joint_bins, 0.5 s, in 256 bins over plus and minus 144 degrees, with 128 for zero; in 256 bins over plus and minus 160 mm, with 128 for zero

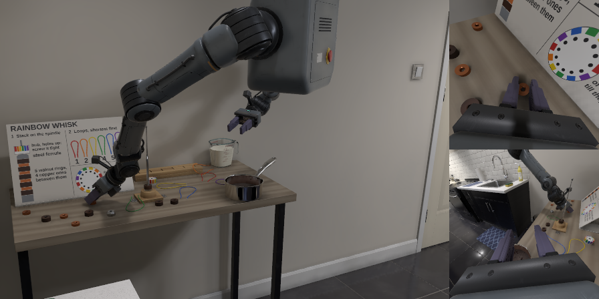R joints 53 88 -103 115 -10 47 -152, 288 -250 246, 7 96 -29, 100 -5 7, 43. L joints 60 12 -115 51 -11 -39 -53, 665 139 24, 72 10 -68, 14 -99 1, 24. Torso joints 562. Base. Camera -413 1264 617, 43 -86 -26, -89 -45 2

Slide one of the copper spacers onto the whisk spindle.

128 128 128 128 128 128 128 116 140 142 123 160 127 121 125 0 128 128 128 128
